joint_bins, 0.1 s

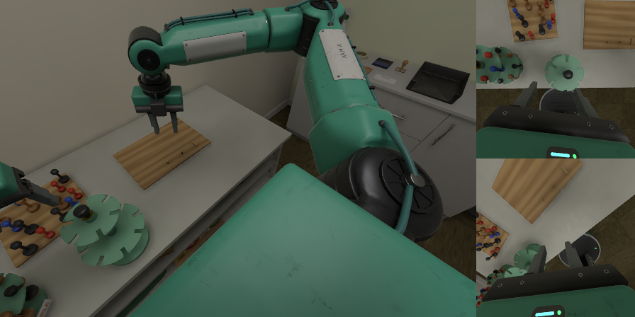R joints 106 50 -101 113 98 -81 96, 545 -208 306, 7 8 -99, -55 -83 -11, 39. L joints 100 39 -84 126 -91 93 -102, 479 110 353, 26 -4 -97, -16 -99 0, 75. Torso joints 696. Base. Camera 109 -55 681, 44 -45 -78, -71 -70 0

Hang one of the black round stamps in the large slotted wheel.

128 128 128 128 128 128 128 90 127 128 127 127 126 127 130 174 128 128 128 128
